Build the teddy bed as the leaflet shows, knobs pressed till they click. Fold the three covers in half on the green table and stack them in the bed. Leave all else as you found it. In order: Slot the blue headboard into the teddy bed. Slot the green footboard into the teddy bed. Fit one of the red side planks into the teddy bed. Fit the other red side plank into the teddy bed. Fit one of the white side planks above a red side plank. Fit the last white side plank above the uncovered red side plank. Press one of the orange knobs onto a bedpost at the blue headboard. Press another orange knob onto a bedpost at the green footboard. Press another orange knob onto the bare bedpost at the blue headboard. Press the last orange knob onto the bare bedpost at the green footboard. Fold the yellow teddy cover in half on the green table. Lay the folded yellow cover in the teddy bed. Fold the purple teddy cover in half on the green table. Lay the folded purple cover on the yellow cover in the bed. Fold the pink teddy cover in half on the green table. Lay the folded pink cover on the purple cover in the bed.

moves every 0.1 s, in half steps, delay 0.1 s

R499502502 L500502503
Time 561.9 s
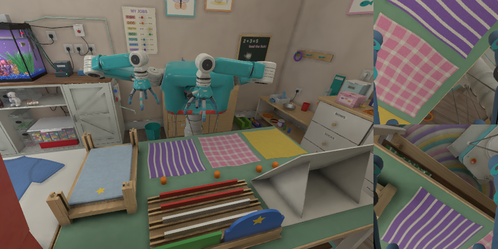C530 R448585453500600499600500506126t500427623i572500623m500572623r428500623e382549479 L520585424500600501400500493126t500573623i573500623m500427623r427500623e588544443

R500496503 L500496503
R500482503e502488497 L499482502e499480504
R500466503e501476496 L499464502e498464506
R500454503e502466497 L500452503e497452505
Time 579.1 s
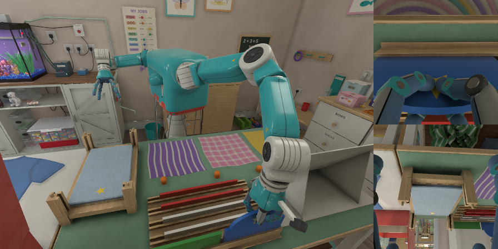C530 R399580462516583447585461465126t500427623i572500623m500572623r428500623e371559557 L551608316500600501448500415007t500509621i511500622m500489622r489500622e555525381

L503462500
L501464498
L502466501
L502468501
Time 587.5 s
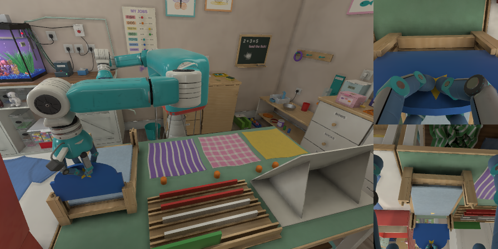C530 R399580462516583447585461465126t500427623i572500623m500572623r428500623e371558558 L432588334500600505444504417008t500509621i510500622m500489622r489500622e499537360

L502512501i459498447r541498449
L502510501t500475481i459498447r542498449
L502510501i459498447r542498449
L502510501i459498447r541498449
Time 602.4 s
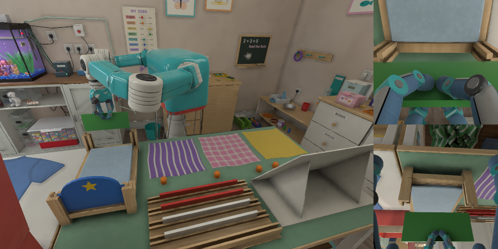C530 R399580462516583447585461465126t500427623i572500623m500572623r428500623e371558558 L416586411500600500446500416007t500510622i512500622m500490623r490500622e471543366

Li459498452r542499447
Li459498452r542499447
Li459498452r542499447
L502502501t499470474i459498452m499543443r542499447
L502504501i459498452m499543443r542499447
L502508504502502501500i459498452m499543443r542499447
L502510504504502501500t499470475i459498452m499543443r542499447
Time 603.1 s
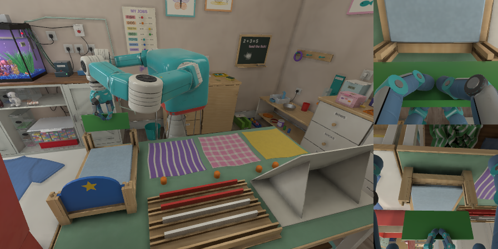C530 R399580462516583447585461465126t500427623i572500623m500572623r428500623e371558558 L416587411500600500446500416007t500510622i512500622m500490623r490500622e471543366

L502512504i459498452m499543443r542499447
L502512504503502500500i459498452m499543443r542499447
L502512504504502501500i459498452m499543443r542499447
L500512503504500501500i459498453m499543443r542499447
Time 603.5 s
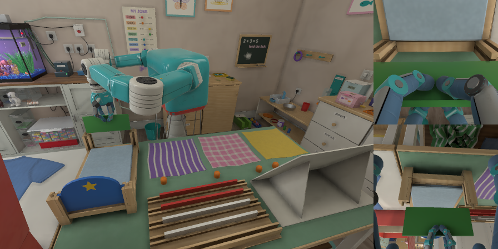C530 R399580462516583447585461465126t500427623i572500623m500572623r428500623e371558558 L416589412500600502444502417007t500510622i512500622m500490623r490500622e472545366

L502508501503500500500i459498453m499543443r542499447
L502506501i459498453m499543443r542499447
Li459498453m499543443r542498447
Li459498453m499543443r542498447
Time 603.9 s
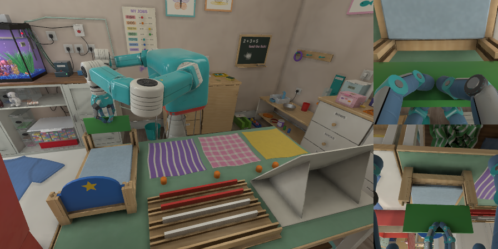C530 R399580462516583447585461465126t500427623i572500623m500572623r428500623e371558558 L416591412500600504444504417007t500510622i512500622m500490623r490500622e472546366

Li459498453r542498447
Lt499470476i459498453r542498447
L502502501i459498453r542498447
L503504502i459498453r542498447
L502508504i459498453r542498447
L502510501i459498453r542498447
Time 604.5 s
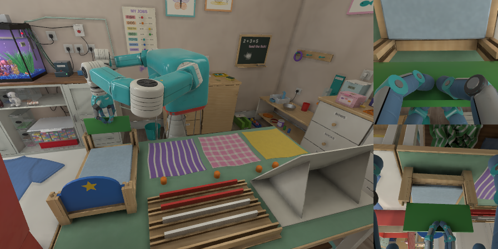C530 R399580462516583447585461465126t500427623i572500623m500572623r428500623e371558558 L416592413500600504444504417007t500510622i512500622m500490623r490500622e472546366

L502512501i459498453m499543442r542498447
L502510501i459498453m499543442r542498447
L502510501t499470476i459498453m499543442r542498446
L502510501t499470476i459498453m499543442r542498446
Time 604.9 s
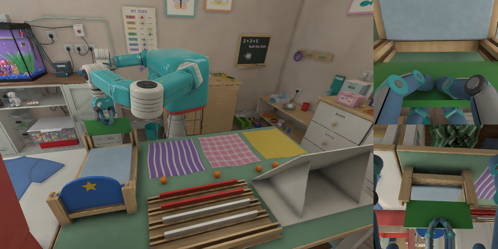C530 R399580462516583447585461465126t500427623i572500623m500572623r428500623e371558558 L416594413500600504444504417007t500510622i512500622m500490623r490500622e472547366

L502510501i459498453m499543442r542498446
L502510501i459498453m499543442r542498446
L502512501i459498453m499543442r542498446
L502512501i459498453m499543442r542498447
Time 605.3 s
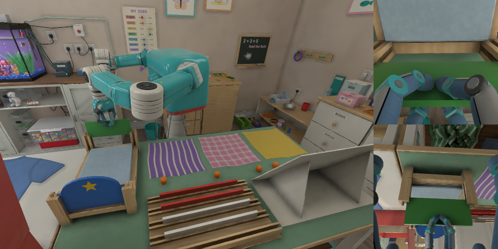C530 R399580462516583447585461465126t500427623i572500623m500572623r428500623e371558558 L416596413500600504444504417007t500510622i512500622m500490623r490500622e472549366

L502510501t499471476i459498453m499543442r542498446
L502510501t499471476i459498453r542498446
L502510501i459498453m499543441r542498446
L502510501t499471477i459498453r542498446
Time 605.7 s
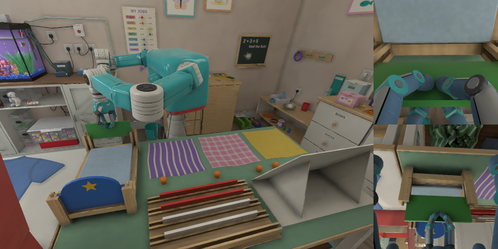C530 R399580462516583447585461465126t500427623i572500623m500572623r428500623e371558558 L416598413500600504444504417007t500510622i512500622m500490623r490500622e472550366

L502510501t499471477i459498453r542498446
L502512501t499471477i459498453m499543441r542498446
L502512501t499471477i459498453m499543441r542498446
L502512501t499471477i459498453m499543441r542498447
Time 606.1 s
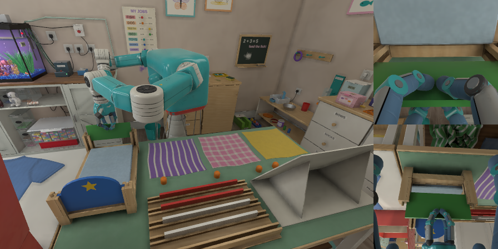C530 R399580462516583447585461465126t500427623i572500623m500572623r428500623e371558558 L416600413500600504444504417007t500510622i512500622m500490623r490500622e472551366

L502512501t499471477i459498453m499543441r542498446
L502510501t499471477i459498453m499543441r542498446
L502510501t499471477i459498453m499543441r542498446
L502510501t499471477i459498453m499543441r542498446
